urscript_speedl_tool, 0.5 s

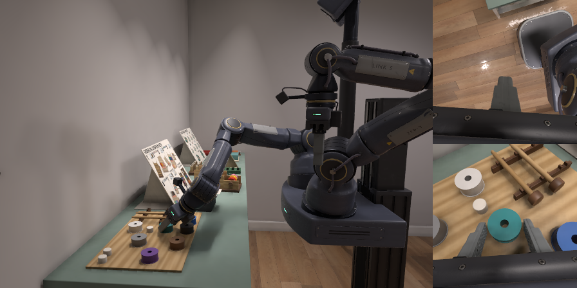R -171 412 971, -59 70 40, 56 0 83, 56. L 236 122 657, 0 100 0, 43 0 90, 0. Base. Camera 444, 0 13 99, 100 0 0

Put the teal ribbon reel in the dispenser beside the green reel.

speedl(in_tool([-0.004, 0.000, 0.011, 0.00, 0.00, 0.00]), a=5) # right
rq_move(219) # right
speedl(in_tool([0.000, 0.000, 0.000, 0.00, 0.00, 0.00]), a=5) # left
rq_move(254) # left
set_base([0.000, 0.000, 0.000])
